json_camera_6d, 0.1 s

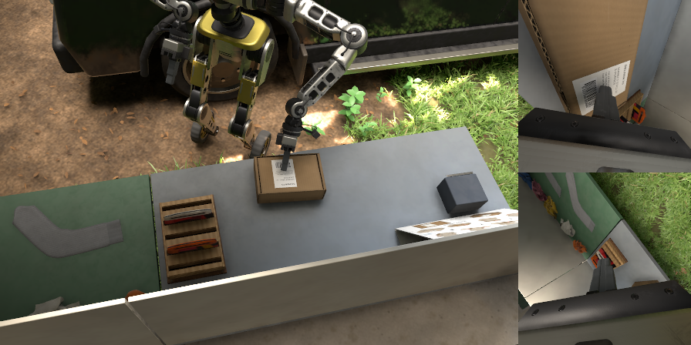R -276 -287 1341, -29 90 32, 25 -26 93, 0. L 87 -19 1496, -17 93 32, -13 30 -95, 0. Base. Camera 2146, 5 -50 -87
{"right": {"position": [-0.276, -0.287, 1.341], "rotation": [-0.924, -0.352, 0.150, 0.249, -0.255, 0.934], "gripper": 0.000}, "left": {"position": [0.087, -0.019, 1.496], "rotation": [0.977, 0.203, -0.065, -0.126, 0.300, -0.946], "gripper": 0.000}, "base": [0.000, 0.000, 0.000]}

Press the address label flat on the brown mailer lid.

{"right": {"position": [-0.275, -0.285, 1.340], "rotation": [-0.924, -0.353, 0.149, 0.249, -0.258, 0.934], "gripper": 0.000}, "left": {"position": [0.087, -0.020, 1.496], "rotation": [0.977, 0.205, -0.064, -0.129, 0.323, -0.937], "gripper": 0.000}, "base": [0.000, 0.000, 0.000]}
